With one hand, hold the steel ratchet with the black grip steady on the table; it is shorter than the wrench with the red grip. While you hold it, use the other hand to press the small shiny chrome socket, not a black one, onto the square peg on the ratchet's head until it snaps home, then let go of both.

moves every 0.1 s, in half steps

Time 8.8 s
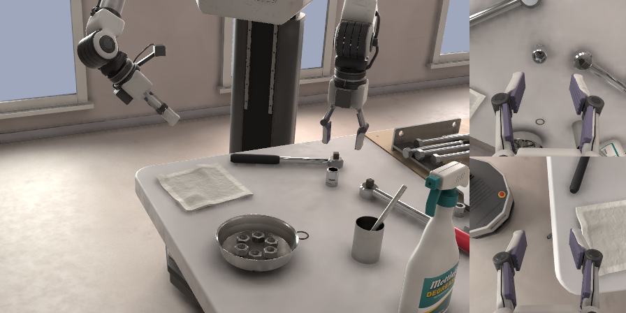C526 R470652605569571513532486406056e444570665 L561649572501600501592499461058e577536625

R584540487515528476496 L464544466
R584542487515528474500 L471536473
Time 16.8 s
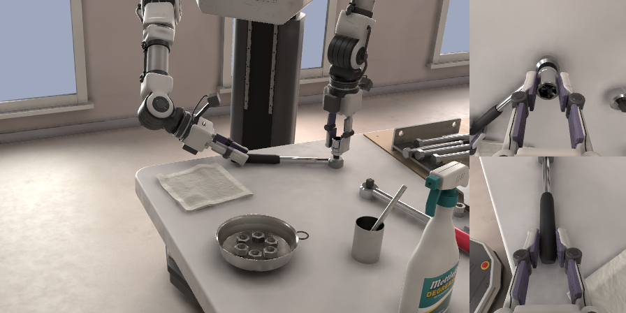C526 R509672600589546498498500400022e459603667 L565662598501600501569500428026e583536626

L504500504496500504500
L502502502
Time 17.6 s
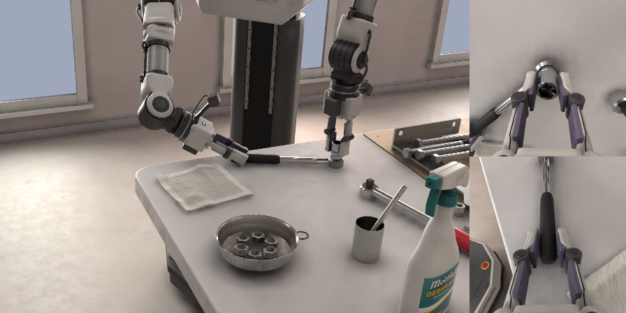C526 R509672600589546498498501400022e459603667 L565664598500600501569500428026e583538625

L500512502
L500516502
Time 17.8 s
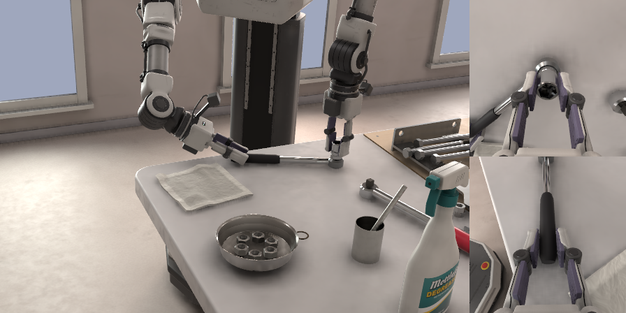C526 R509672600589546498497501400022e459603667 L565664598500600500569500428026e583538625

L502520502
R500498502500500500500 L500500502
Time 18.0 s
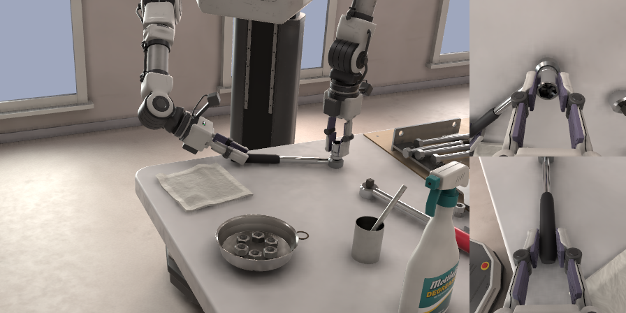C526 R509672600589546498497501400022e459603667 L565664598500600500569500428026e583538625

hold
L500500502
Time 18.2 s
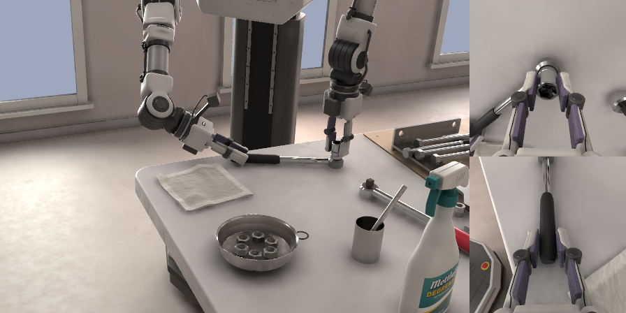C526 R509672600589546498497501400022e459603667 L564664598500600501569500428026e583538625

hold
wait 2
L502496504
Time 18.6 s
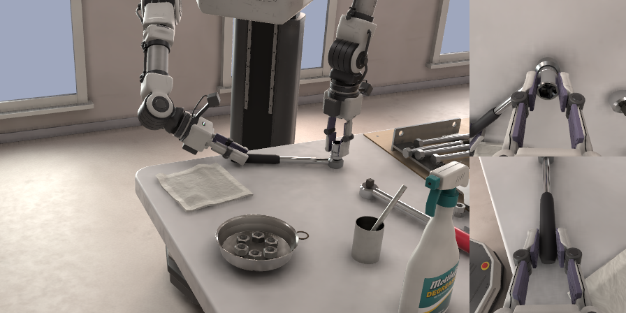C526 R509672600589546498497501400022e459603667 L564664598500600500569500428026e583538625

L502494504
hold
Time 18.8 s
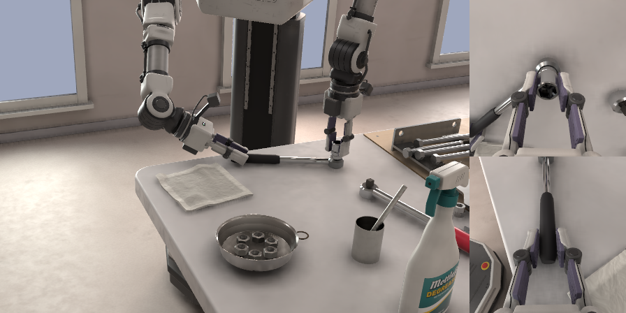C526 R509672600589546498498501400022e459603667 L565664598500600500569500428026e583538625

L500494502
hold
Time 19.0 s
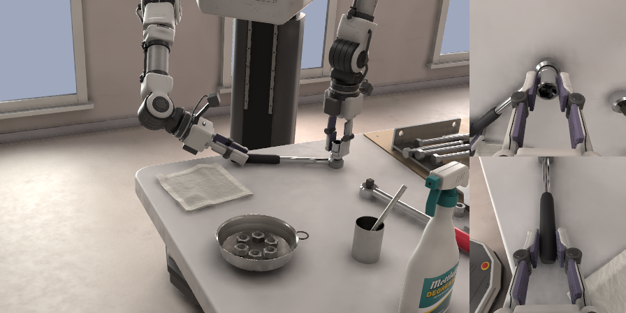C526 R509672599589546498498501400022e459603667 L565664598500600501569500428026e583538625

hold
L500496504
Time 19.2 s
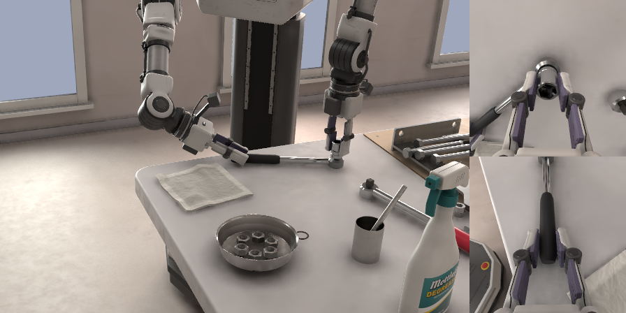C526 R509672599589546498498501400022e459603667 L565664598500600500569500428026e583538625

hold
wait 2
L500496504
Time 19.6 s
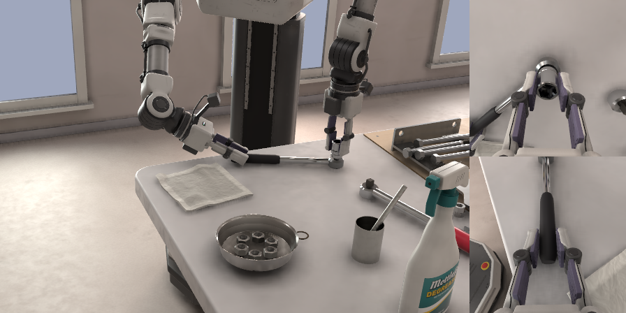C526 R509672599589546498497501400022e459603667 L565664598500600500569500428026e583537625

L500490504498502500500
L500486504
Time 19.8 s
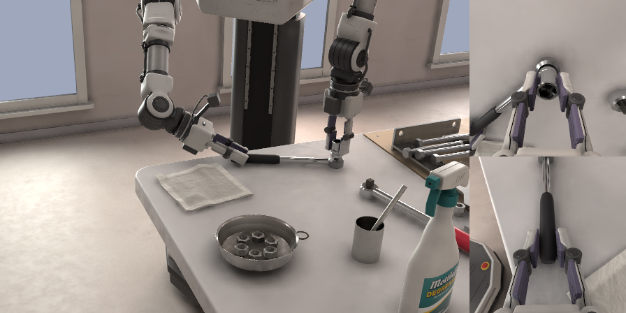C526 R509672599589546498497501400022e459603667 L565663598500600500569500428026e583537626

L500486504
L500486504
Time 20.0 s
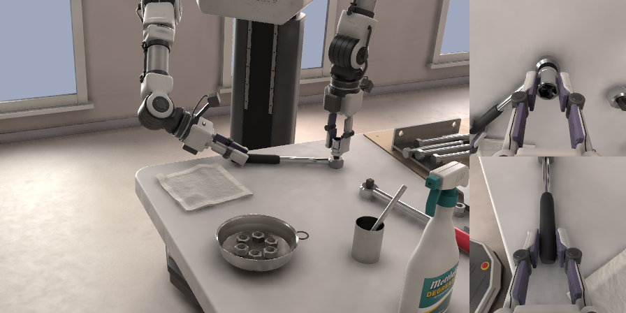C526 R509672599589546498497501400022e459603667 L565662598500600500569500427026e584536626

L500486504
L500486502502500498500
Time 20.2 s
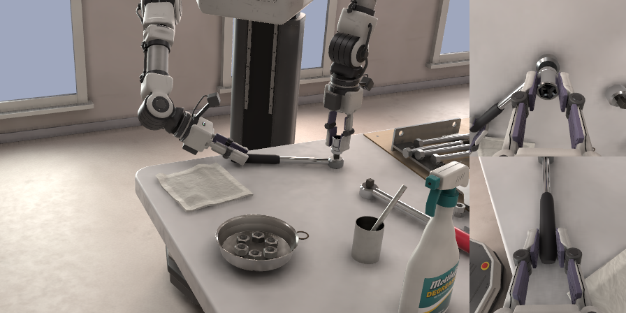C526 R509672599589546498497501400022e459603667 L564661598500600500569500427026e584535627

L500490502504500496500
L498496500505500493500
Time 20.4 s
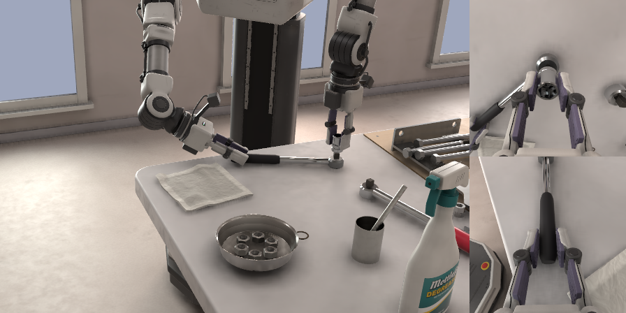C526 R509672599589546498497501400022e459603667 L564660598501600501569500427026e584534627

L496504500505500493500
L496508500505500494500
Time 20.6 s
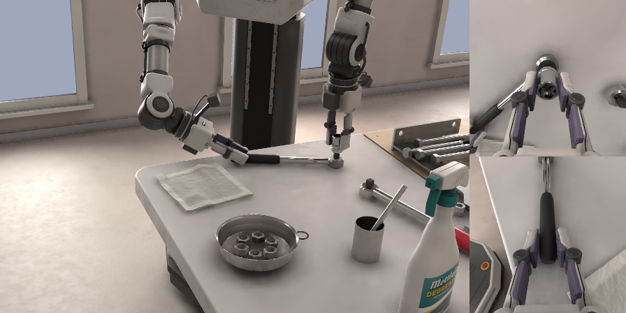C526 R509672599589546498497501400022e459603667 L564660598504600503569500427026e581535626

R499498506 L498508502
L500504504
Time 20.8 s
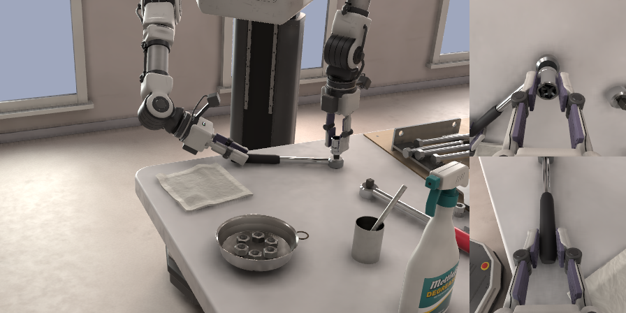C526 R509672599589546498497501400022e459603667 L564661598505600504569500427026e579536626

L501502506
L503502506
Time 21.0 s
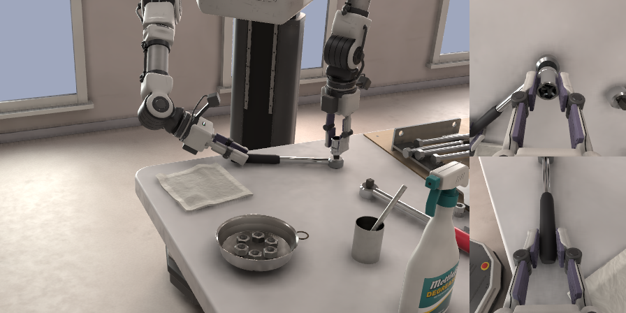C526 R509672600589546498497501400022e459602667 L564661598505600504569500427026e579536626

L505502509
L505502509
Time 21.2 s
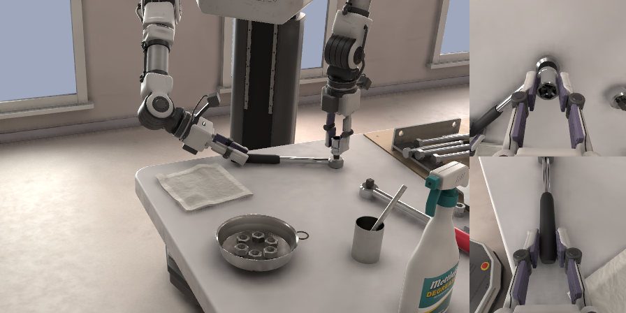C526 R509672600589546498497501400022e459602667 L564661598504600504569500427026e580536626

L505502509498500502500
L505500507496500504500
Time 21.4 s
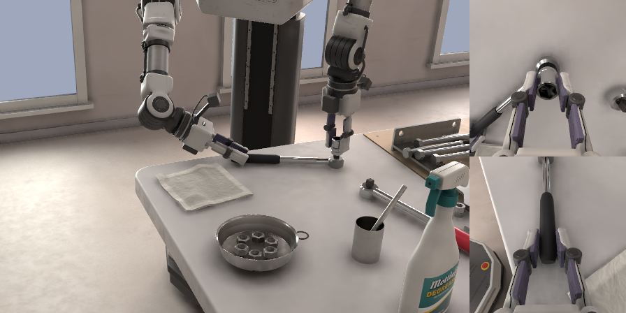C526 R509672600589546498498501400022e459603667 L564662598504600503569500427026e581536626

L505498507496500504500
L503500506496500504500
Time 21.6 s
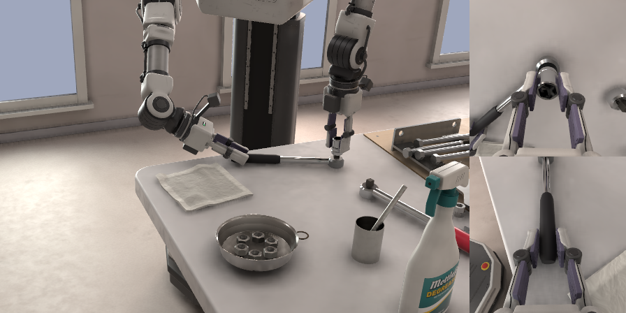C526 R509672600589546498498501400022e459603667 L565662599502600502569500427026e583536626

L502500504496500504500
L500502502
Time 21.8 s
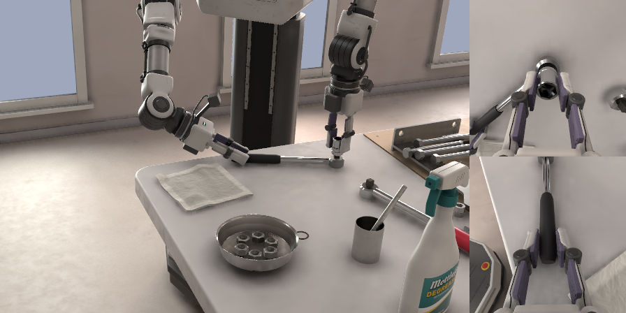C526 R509672600589546498498501400022e459603667 L565662599500600500569500428026e584536626

L500504502
L500506502
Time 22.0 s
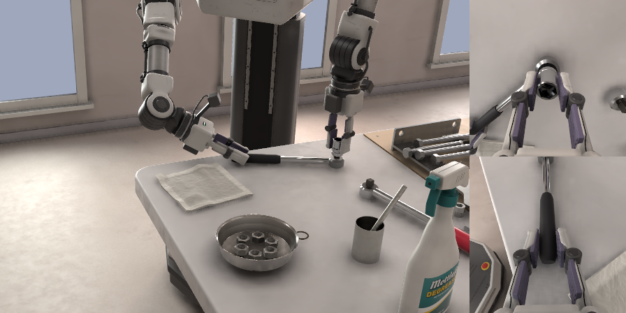C526 R509672600589546498498501400022e459603667 L565663599500600500569500428026e584537626

L500508502
L500508502
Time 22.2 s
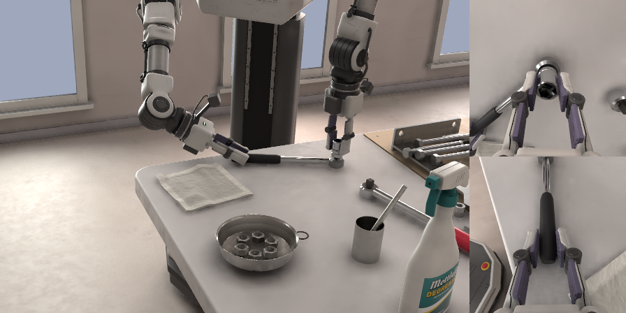C526 R509672600589546498498501400022e459603667 L565664599500600500569500428026e584537625

L500508502
L500508502
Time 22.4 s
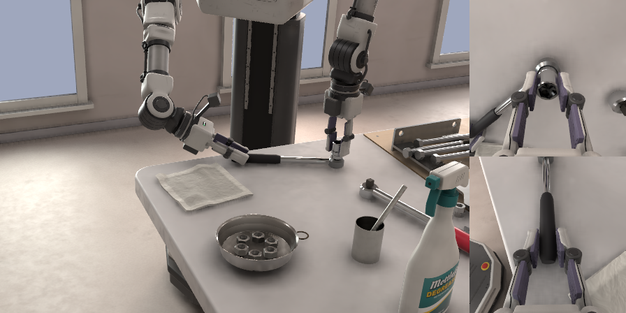C526 R509672600589546498497501400022e459603667 L565664598500600500569500428026e583538625

L500512502
L500516502
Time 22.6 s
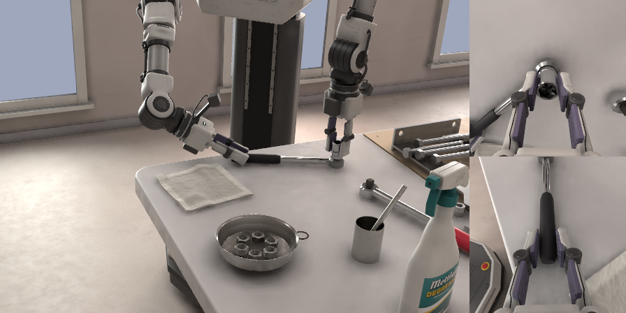C526 R509672600589546498497501400022e459603667 L565664598500600500569500427026e583538625

L500520502
L500524502
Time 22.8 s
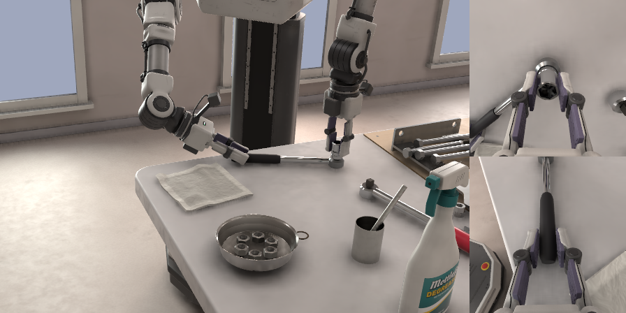C526 R509672600589546498497501400022e459603667 L565665598500600500569499427026e583538625

L500526502
L502526504
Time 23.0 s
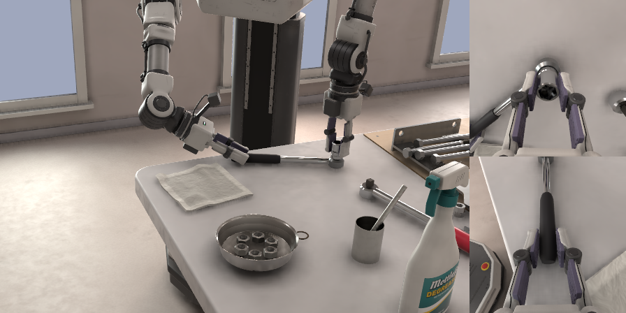C526 R509672600589546497497501400022e459603667 L565665598500600499569499427027e582539625

L502522504
L502518504
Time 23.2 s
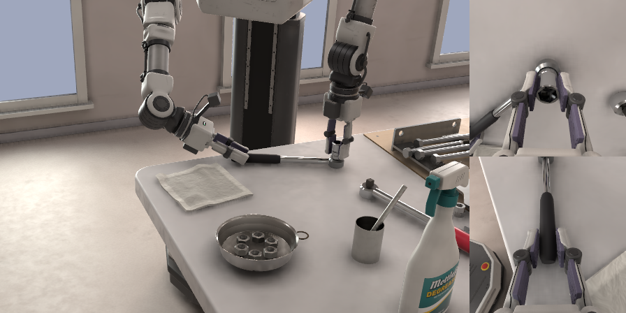C526 R509672600589546498497501400022e459603667 L565666598500600499569499427026e582539624

hold
hold
L502514504
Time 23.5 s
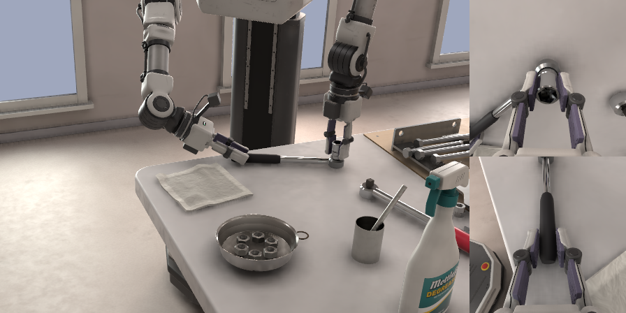C526 R509672600589546498497501400022e459603667 L565666598500600499569500427026e582540624

L502512504
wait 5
L500506504
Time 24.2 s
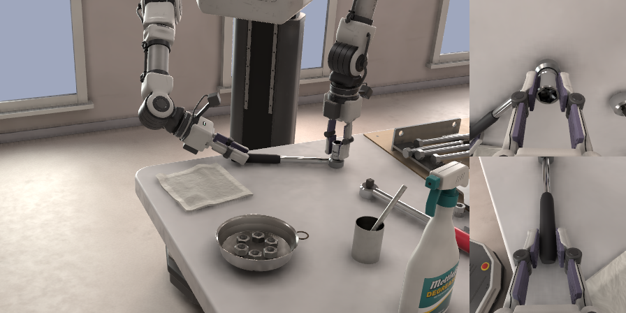C526 R509672600589546498497501400022e459603667 L565666598500600499569500427026e582540624

L500504504502500500516
L500502504
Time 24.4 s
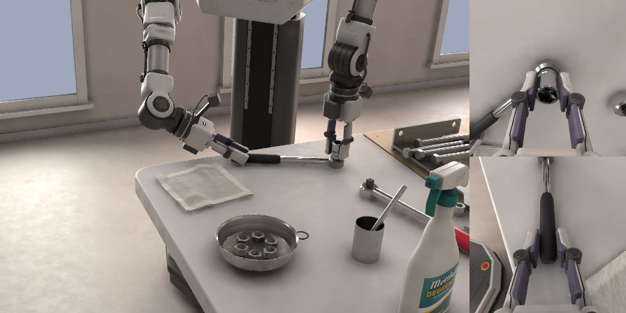C526 R509672600589546498497501400022e459603667 L565666598500600500569500428026e582539624

hold
hold
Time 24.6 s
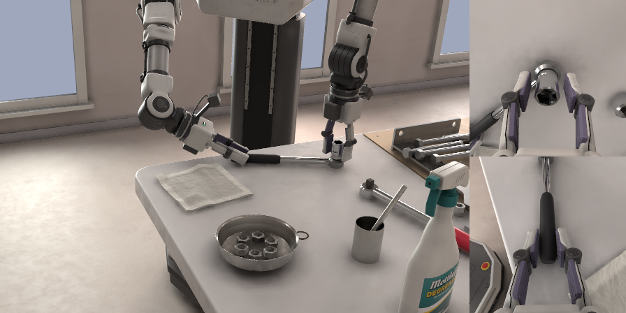C526 R509672600589546498498501400022e459603667 L565667598500600501569501428042e582540624

L500496504
L500488504
